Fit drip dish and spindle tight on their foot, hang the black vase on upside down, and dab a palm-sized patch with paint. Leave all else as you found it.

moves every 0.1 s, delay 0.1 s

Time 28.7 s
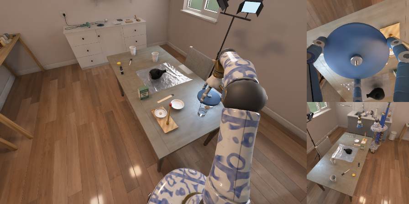C547 R587631383500600500407500538126t500427648i560534649m438534649e560558307 E517547

B489544482
Rt499531502i466476499 B488546481
B488547481
B488549480
B488550480
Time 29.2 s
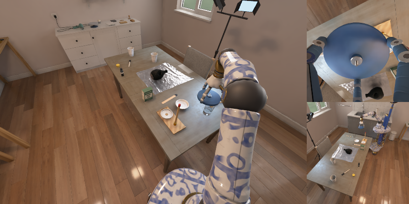C547 R587631383500600500407500538126t500427648i561534649m438534649e562558307 E517547

B488550480
B488551480
B488550480
B488550480
B488549480
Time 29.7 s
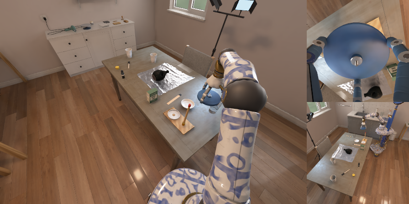C547 R587631383500600500407500538126t500427648i561534649m438534649e562558307 E517547

B489548480
B489546481
B489544482
B489543483
B490540484
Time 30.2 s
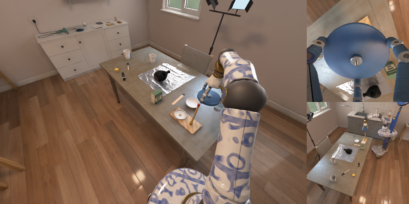C547 R587631383500600500407500538126t500427648i561534649m438534649e560558307 E517547

B491538485
B492535486
B492532487
Rt499532502i467476499 B493529488
B493525490
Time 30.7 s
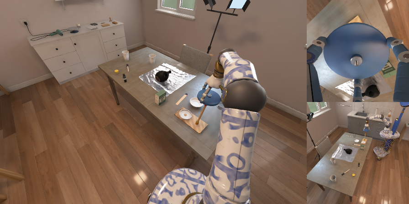C547 R587631383500600500407500538126t500427648i561534649m438534649e560558307 E517547

B494521492
B496517493
B497514494
B497510496
B498506498
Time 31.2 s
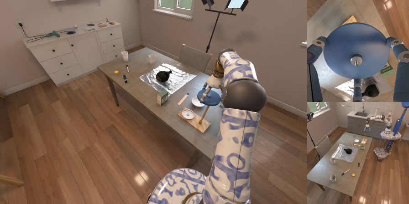C547 R587631383500600500407500538126t500427648i561534649m438534649e560558306 E517547

B500503499
B503504498
B507509496
B511517493
B515523491
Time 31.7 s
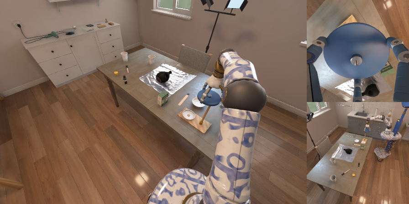C547 R587631383500600500408500538126t500427648i561534649m439534649e560558306 E517547

B519529488
B523534486
B527539483
B530543482
B533548480
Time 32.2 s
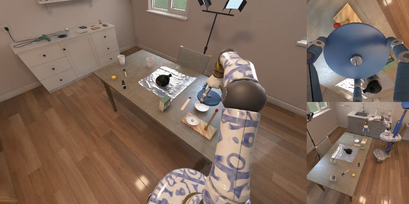C547 R587631383500600500407500538126t500427648i561534649m439534649e561558305 E517547

B535551479
B538555477
B539556476
B540558475
B540558475
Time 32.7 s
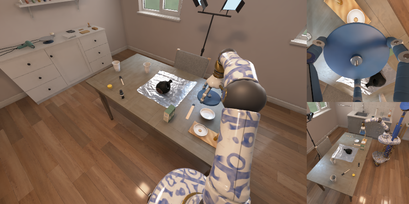C547 R587631383500600500407500538126t500427648i561534649m439534649e560558307 E517547

B541559475
B541559475
B541559476
Rt499532502i468476500m535475499 B539556477
B537553478
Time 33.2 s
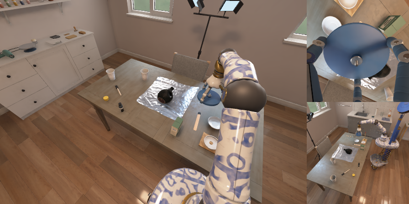C547 R587631383500600500407500538126t500427648i561534649m439534649e560558306 E517547

B535551478
B532548480
B529543482
B526538484
B523533486
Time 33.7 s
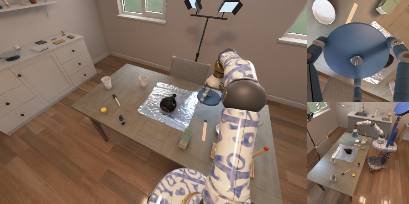C547 R587631383500600500407500538126t500427648i561534649m439534649e561558305 E517547

B519527489
B514521491
B510515494
B506510496
hold
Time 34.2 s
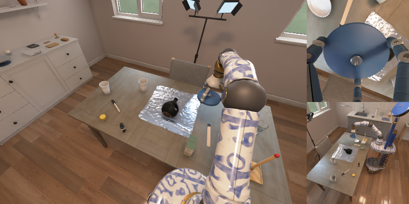C547 R587631383500600500407500538126t500427648i561534649m439534649e560558306 E517547

hold
hold
hold
hold
hold
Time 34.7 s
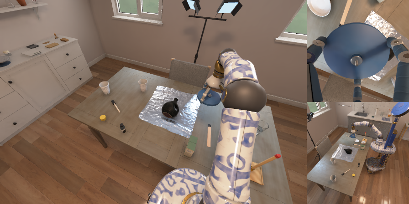C547 R587631383500600500407500538126t500427648i561534649m439534649e560558307 E517547

hold
R495498499
R488502498500499500500
R476508498500498500500t499532502i468477500m534474499
R466514498500497500500
R457519498500496500500
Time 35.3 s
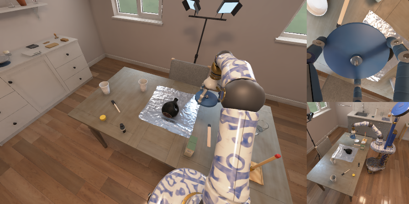C547 R580635383500600500407500536126t500426648i561534649m439534649e556557306 E517547

R452523498500495500500
R451524497500494500500t500530502i462480499m539479499
R451524497500494500500
R450524496500494500500
R451524496501494500500
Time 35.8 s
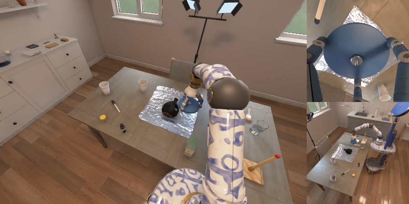C547 R557649383500600499404500528126t500427648i560534649m439535649e548557307 E517547

R451523495501494500500
R451523494500494500500
R451523494500494500500
R450523493500493500500e475512507
R451523493500494500500e474513506
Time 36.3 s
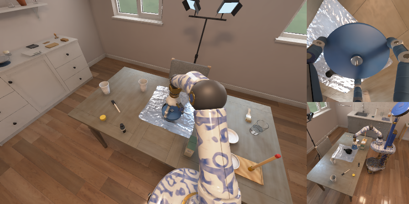C547 R527667380501600500401501515126t500427648i560535649m439535649e534562311 E517547

R451523492500494501500e474514506
R452523491500494501500e475515506
R452524491501494500500
R453524491501495500500
R454523491500495500500
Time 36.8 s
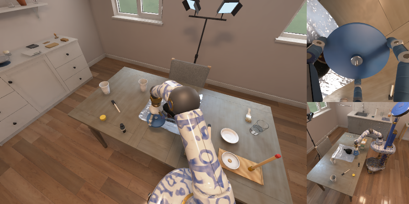C547 R501683377501600500400501504126t500427648i560535649m439535649e520572315 E517547

R458523491500496501500
R464522493501497501500
R475521495501497500500
R485519497
R494516498
